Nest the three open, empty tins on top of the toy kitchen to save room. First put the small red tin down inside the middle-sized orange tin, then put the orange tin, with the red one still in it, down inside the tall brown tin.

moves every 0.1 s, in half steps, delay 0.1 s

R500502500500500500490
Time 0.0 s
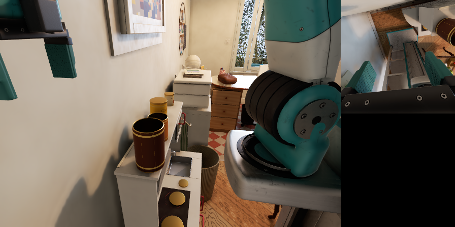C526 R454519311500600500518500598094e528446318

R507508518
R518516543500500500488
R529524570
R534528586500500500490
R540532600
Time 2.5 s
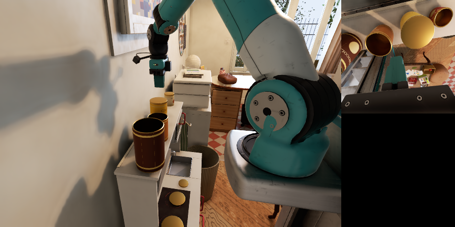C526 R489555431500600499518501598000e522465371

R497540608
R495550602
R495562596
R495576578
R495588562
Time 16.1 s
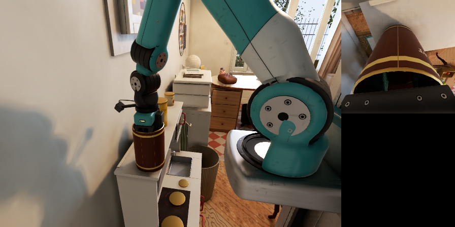C526 R483583372500600500519500598038e507462353

hold
hold
hold
R500498500
R500478500
R500450500
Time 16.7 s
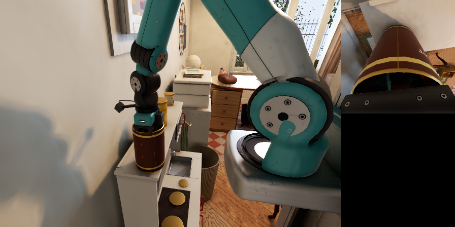C526 R483582372500600500518500598030e508461353

R500428500
R502416499
R509412498
R520414496500500500540
R543430492500500500540
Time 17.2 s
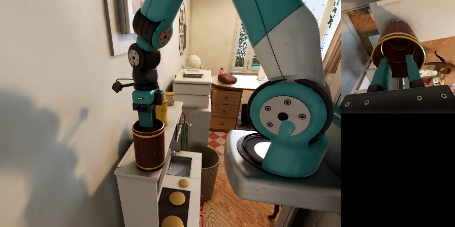C526 R484562372500600501518499598030e524450341

R564448485500500500540
R571470484500500500535
R562484486
R540494492
hold
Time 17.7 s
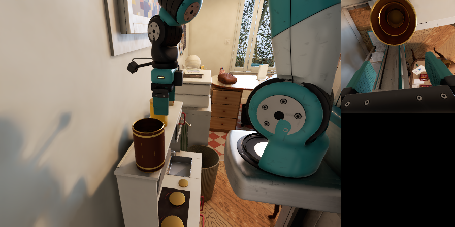C526 R499551369499600501518499598094e538444332

hold
hold
hold
hold
hold
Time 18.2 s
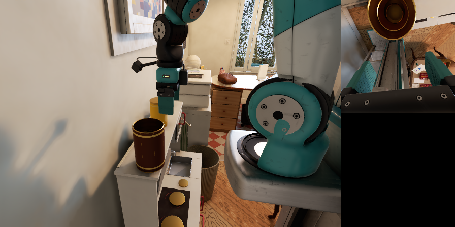C526 R500551369499600501518499598094e538444332

hold
hold
hold
hold
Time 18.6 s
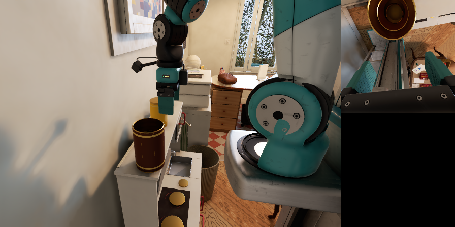C526 R500551369499600501518499598094e538444332

hold
hold
hold
hold
hold
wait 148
done
